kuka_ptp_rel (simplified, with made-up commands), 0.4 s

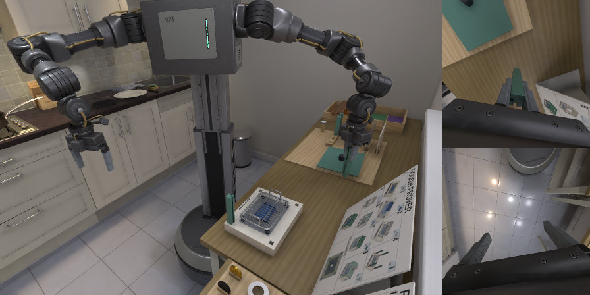R joints 81 36 -102 101 -74 -11 154, 490 -259 1002, 0 0 -100, 0 100 0, 110. L joints 126 120 -147 98 -67 -21 13, 155 634 916, 0 0 -100, 86 51 0, 20. Torso joints 930. Base. Camera 1055 347 1413, -85 -23 -47, -23 97 -6

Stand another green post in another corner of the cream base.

R: PTP_REL {A1 0.05, A2 0.04, A3 0.02, A4 -0.08, A5 -0.05, A6 0.09, A7 -0.11}
L: PTP_REL {A1 0.19, A2 -0.11, A3 -0.19, A4 -0.10, A5 -0.02, A6 0.04, A7 0.07}
L: GRIP(9.1)
SET_base({forward -0.1, left 0.0, turn_left -10.73})
